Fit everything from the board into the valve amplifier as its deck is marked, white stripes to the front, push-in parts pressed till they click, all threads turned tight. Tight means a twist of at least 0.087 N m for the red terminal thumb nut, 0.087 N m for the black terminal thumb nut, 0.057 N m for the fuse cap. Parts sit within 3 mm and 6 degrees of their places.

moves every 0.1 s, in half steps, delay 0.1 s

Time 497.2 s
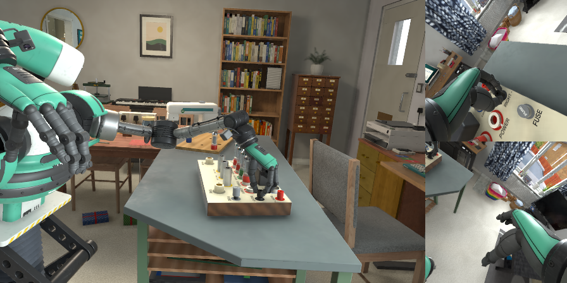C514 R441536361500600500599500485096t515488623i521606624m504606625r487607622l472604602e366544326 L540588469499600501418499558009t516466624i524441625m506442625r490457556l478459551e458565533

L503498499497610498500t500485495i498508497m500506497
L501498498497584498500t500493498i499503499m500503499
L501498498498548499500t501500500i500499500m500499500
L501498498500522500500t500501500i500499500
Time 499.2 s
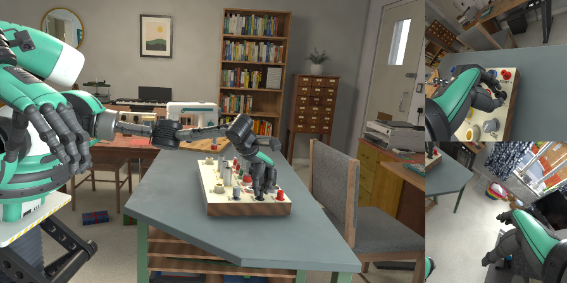C514 R441536361500600500599500485096t515488623i521606624m504606625r487607622l472604602e367544326 L540588469501600499438500421016t515470625i524438625m506438625r490460566l479460559e464560510

L497500498502462504500t500498499i499500500m500500499
L497500501t501493498i499502499m500502499r500500499
Lt501487497i499504498m500505498r500500497l500500498
Lt501485496i499507498m500507498l501500497
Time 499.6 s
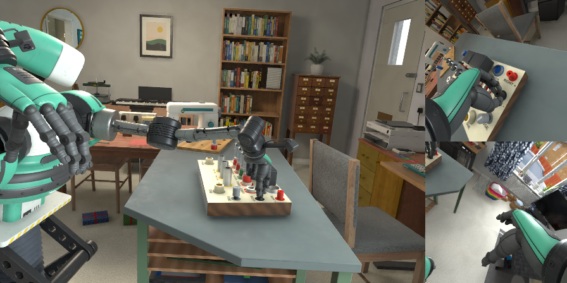C514 R441536361500600500599500485096t515488623i521606624m504606625r487607622l472604602e367544326 L540588469500600500460500408012t515467624i524440625m506439625r490460566l479460559e464555497

Lt501484495i499507498m500506497r500500497
L499500502500506500500t502482494i498508497m499507496r500500497l501499498
L501500503498542499500t501488497i499506498m499505498r500500497l500500498
L501500503498578499500t501487496r500500497l500500498e500528598
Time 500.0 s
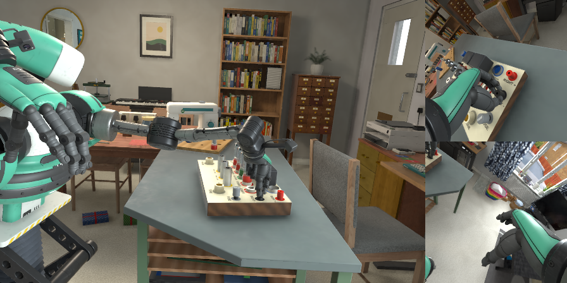C514 R441536361500600500599500485096t515488623i521606624m504606625r487607622l472604602e367544326 L540588468500600500456500410010t515465624i524441625m506440624r490460562l479460556e464556498

L499500504498600499500i499506498r500500497l500500498
L501500503498608499500t502485495i498507498m500506498l500499498
L501500503498610499500t502483494i498508497m500506497r500499498l500499498
L501500503498610499500t501482493m500507497r500499498l500499498e479512587
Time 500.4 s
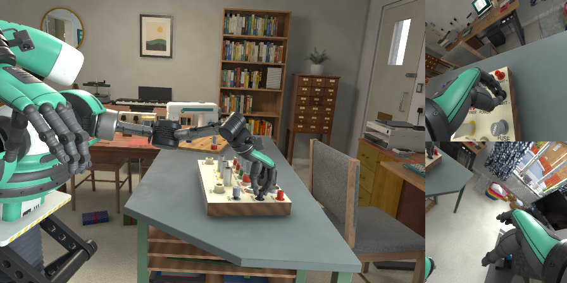C514 R440536361500600500599500485096t515488623i521606624m504606625r487607622l472604602e366544326 L540588469500600500407500463010t515466624i524441625m505441625r490460559l479459553e462562519

L502498501498610499500
L502498501498610499500r499499499l500499499
L503498502497612498500
L503498502497612498500
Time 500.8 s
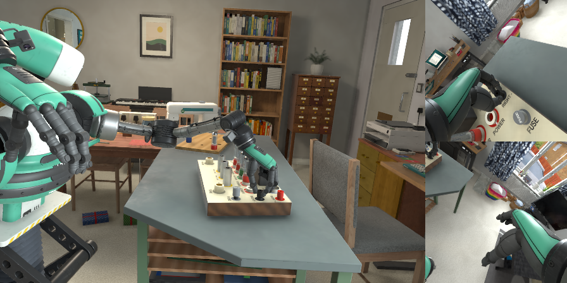C514 R441536361500600500599500485096t515488623i521606624m504606625r487607622l472604602e366544326 L540588469499600501409499541009t515466624i524441625m506441625r490459557l478458551e459564533

L504496501497610498500r500498499
L503496499497608498500t501485495i499507497m500506497r500499499
L504496498497582498500t500494498i499503499m500502499
L502496497497548501500t500501500i499500500m500499500r500501501
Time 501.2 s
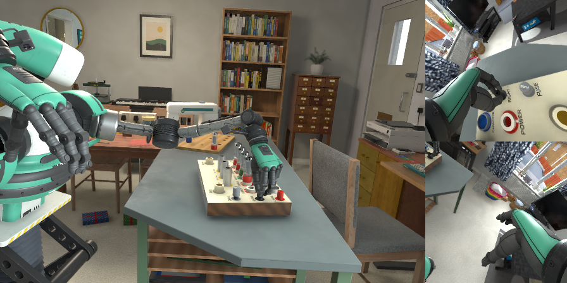C514 R441536361500600500599500485096t515488623i521606624m504606625r487607622l472604602e366544326 L540588469500600500465500594010t516466624i524441625m506441625r490458556l478458551e461562527

L501496498498522499500i500499500
L501496498498510499500t499501500i500498500m500498500
L501498498500498500500t499501500i500498500m500497500
L501498498500484500500t499502500i500497500m500497500
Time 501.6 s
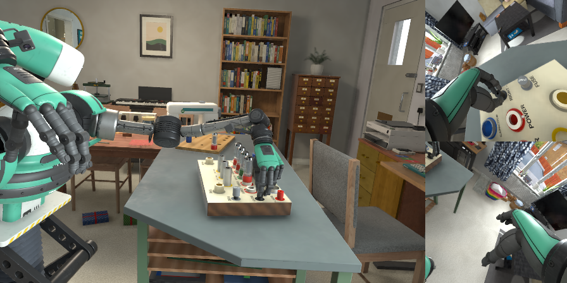C514 R441536361500600500599500485096t515488623i521606624m504606625r487607622l472604602e367544326 L540588469500600500479500598015t516469624i524439625m506439625r490459557l478458551e463559521

L500500500502450501500t499501499i500498500
L499500502502414501500e477524571
L496500502502394501500
L496500502499390502500
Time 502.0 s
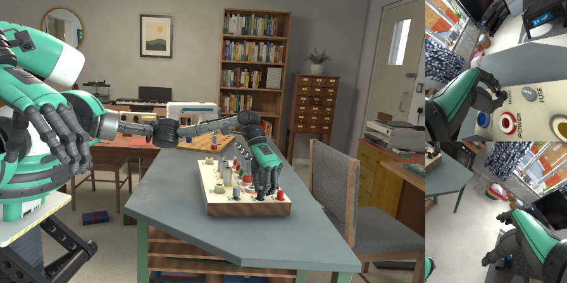C514 R441536361500600500599500485096t515488623i521606624m504606625r487607622l472604602e367544326 L540588469500600501439499579018t515470623i524436625m506437625r490459557l478458551e460563529

L498500499499388502500m500499500r500500502l501502502
L499500497500388500500t500501501i500499500l500501502
L499498497500388500500r500501506l500501502
L499498497502388501500m501499500l500501505
